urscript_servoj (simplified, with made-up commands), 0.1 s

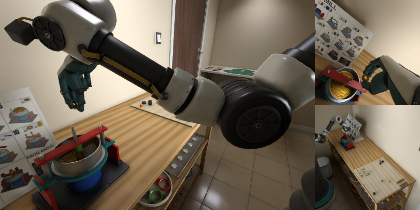R joints 35 -2 84 -22 -88 30, 592 -275 258, 0 1 -100, 82 -57 -1, 16, tips 15 32 124, 23 64 125, 6 63 125, -10 43 56, -22 41 51. Torso joints 455. Base. Camera 352 65 425, 7 -91 -41, -100 -9 2
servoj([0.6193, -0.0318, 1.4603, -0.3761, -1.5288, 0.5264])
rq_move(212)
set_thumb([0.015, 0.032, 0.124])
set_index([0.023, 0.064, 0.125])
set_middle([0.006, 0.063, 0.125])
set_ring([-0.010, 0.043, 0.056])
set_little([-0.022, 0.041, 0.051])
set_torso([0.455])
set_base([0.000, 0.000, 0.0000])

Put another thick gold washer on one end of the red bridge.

servoj([0.6590, -0.1035, 1.3895, -0.3577, -1.4574, 0.4169])
rq_move(251)
set_thumb([0.016, 0.043, 0.122])
set_index([0.023, 0.058, 0.124])
set_middle([0.006, 0.059, 0.123])
set_little([-0.021, 0.041, 0.051])
set_base([0.000, 0.000, 0.0002])
